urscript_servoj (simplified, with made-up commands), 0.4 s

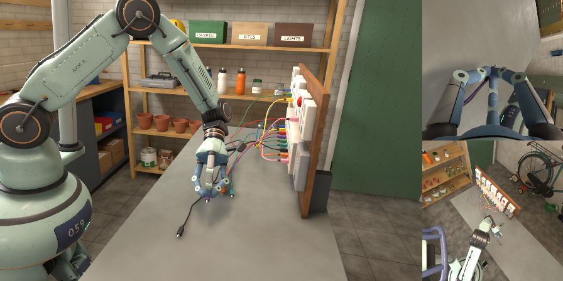R joints -31 36 105 127 -72 29, 433 61 87, 10 -78 -61, -82 -42 40, 4, tips 0 -12 146, 4 2 145, -12 8 146. Torso joints 291. Base. Camera 563 -560 477, -19 91 -36, 98 21 3
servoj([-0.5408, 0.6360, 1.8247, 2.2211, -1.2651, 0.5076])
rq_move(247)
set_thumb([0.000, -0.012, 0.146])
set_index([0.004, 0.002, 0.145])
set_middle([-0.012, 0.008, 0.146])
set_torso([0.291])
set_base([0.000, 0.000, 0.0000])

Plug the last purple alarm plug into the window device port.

servoj([-0.7016, 0.5059, 1.8284, 2.1501, -1.2959, 0.3390])
rq_move(255)
set_thumb([0.000, -0.006, 0.143])
set_middle([-0.006, 0.001, 0.142])
